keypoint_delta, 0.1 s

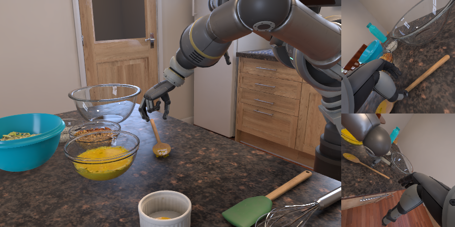R 131 151 1013, 0 100 0, -99 0 13, 81, tips 13 -10 103, 18 89 104, 3 90 105, -11 90 102, -24 88 86. L -49 292 892, 0 100 0, 99 0 14, 38, tips 13 -13 104, 20 -64 105, 5 -64 106, -8 -34 54, -18 -33 49. Camera 355, -1 30 95, 100 2 0

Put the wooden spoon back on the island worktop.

R500500500 L506457492515500501486500497t500507500i500493500m500493500r500500501l500500500
